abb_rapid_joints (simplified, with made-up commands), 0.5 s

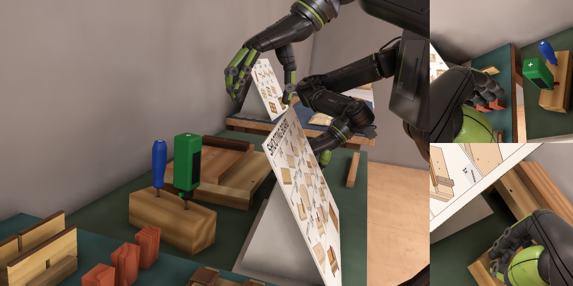R joints 63 18 -108 130 11 -93 95, 310 27 53, 11 3 -99, 93 36 11, 0, tips 15 39 124, 24 54 125, 6 54 125, -10 41 63, -22 39 58. L joints 96 83 -73 117 74 -83 44, 440 396 321, 1 0 -100, -98 -20 -1, 73, tips 15 -3 124, 21 -91 126, 4 -90 125, -13 -91 122, -27 -93 108. Torso joints 444. Base. Camera 399 1058 408, 17 -95 -26, -98 -19 7
T_ROB_R: MoveAbsJ [63.2,18.1,-107.8,129.9,10.5,-92.8,95.0], v10, fine, tool0;
T_ROB_R: g_MoveTo 0.0;
T_ROB_R: Set_thumb [15.0,39.3,124.5];
T_ROB_R: Set_index [23.6,53.9,125.4];
T_ROB_R: Set_middle [6.5,54.5,125.2];
T_ROB_R: Set_ring [-9.8,41.0,63.4];
T_ROB_R: Set_little [-21.7,39.3,57.6];
T_ROB_L: MoveAbsJ [95.7,82.8,-73.0,116.7,74.3,-83.3,44.3], v10, fine, tool0;
T_ROB_L: g_MoveTo 72.6;
T_ROB_L: Set_thumb [15.1,-3.0,124.5];
T_ROB_L: Set_index [21.0,-90.7,125.8];
T_ROB_L: Set_middle [3.9,-90.4,125.1];
T_ROB_L: Set_ring [-12.9,-90.8,121.6];
T_ROB_L: Set_little [-27.4,-92.6,107.9];
Set_torso [444.0];
Set_base [0.0,0.0,0.0];

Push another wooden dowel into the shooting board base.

T_ROB_R: MoveAbsJ [69.0,19.8,-102.7,133.1,18.6,-92.3,91.8], v100, fine, tool0;
T_ROB_R: Set_thumb [14.8,42.1,124.6];
T_ROB_R: Set_index [23.9,52.7,124.8];
T_ROB_R: Set_middle [6.4,53.5,124.7];
T_ROB_R: Set_ring [-9.9,40.6,63.7];
T_ROB_R: Set_little [-21.5,39.3,58.0];
T_ROB_L: MoveAbsJ [95.7,82.8,-73.0,116.7,74.3,-83.4,44.4], v10, fine, tool0;
T_ROB_L: g_MoveTo 72.8;
T_ROB_L: Set_thumb [14.6,-2.8,124.4];
T_ROB_L: Set_index [21.0,-90.9,125.8];
T_ROB_L: Set_ring [-12.8,-90.9,121.6];
T_ROB_L: Set_little [-27.3,-92.9,108.3];
Set_base [0.2,0.1,0.0];
